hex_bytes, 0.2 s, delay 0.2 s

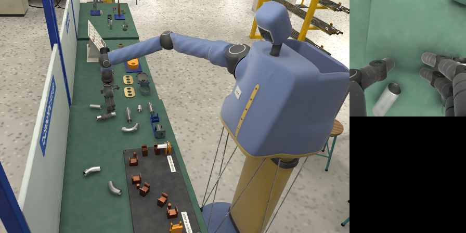R -380 1213 1667, 0 100 0, 44 0 -90, 46, tips 0 -35 176, 15 34 178, -15 34 178. Base. Camera 1240, 5 60 80, 100 -8 0

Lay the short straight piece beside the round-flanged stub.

68D77F6CD8017F9A37B19800800800800800800800800800800800800
